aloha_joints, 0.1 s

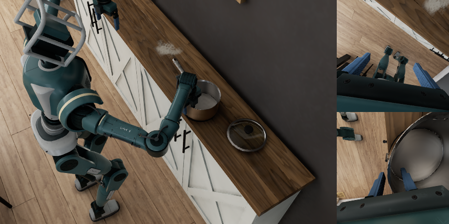R joints 79 57 -71 97 -96 96 -61, 494 -305 991, 8 2 -100, 98 16 8, 40. L joints 122 52 -87 111 -60 108 -96, 362 212 1175, 0 0 -100, 34 -94 0, 110. Torso joints 397. Camera -89 -1110 2298, 30 51 -80, 86 -51 0
[2.126, 0.909, -1.522, 1.944, -1.054, 1.879, -1.667, 1.00, 1.387, 0.992, -1.242, 1.689, -1.684, 1.678, -1.069, 0.37, 0.397]

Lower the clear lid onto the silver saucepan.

[2.127, 0.908, -1.522, 1.944, -1.054, 1.879, -1.667, 1.00, 1.468, 0.980, -1.202, 1.668, -1.642, 1.770, -1.048, 0.37, 0.397]
